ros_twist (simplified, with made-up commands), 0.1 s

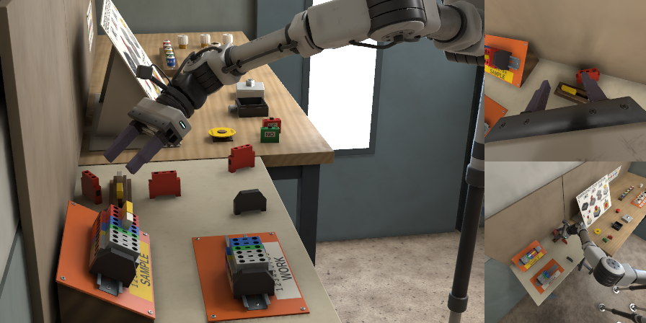R 922 193 81, 67 51 -54, 60 -80 -1, 61. Base. Camera 811 1336 539, -8 -92 -38, -100 8 1

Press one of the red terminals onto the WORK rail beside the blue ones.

twist: {linear: {x: 0.090, y: -0.082, z: -0.017}, angular: {x: 0.01, y: 0.03, z: -0.20}}
gripper: {position: 0.061}
cmd_vel: {linear: {x: 0.000, y: 0.000}, angular: {z: 0.00}}
